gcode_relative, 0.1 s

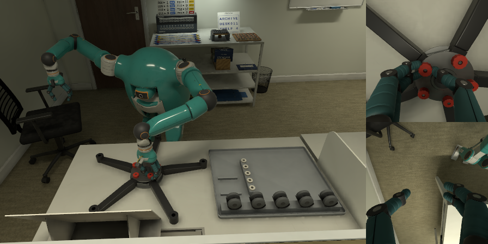R 284 -472 193, 1 0 -100, -35 94 0, 67, tips 0 -43 145, 12 41 147, -12 42 147. L 579 208 60, 2 3 -100, -9 -100 -3, 17, tips 0 16 145, 12 -19 146, -12 -16 146. Base. Camera 1268 613 872, -78 -27 -56, -31 95 -3

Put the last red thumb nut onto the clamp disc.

T2 G91 G1 X-0.5 Y1.2 Z0.0 A0.1 B0.0 C-11.1 S2.0
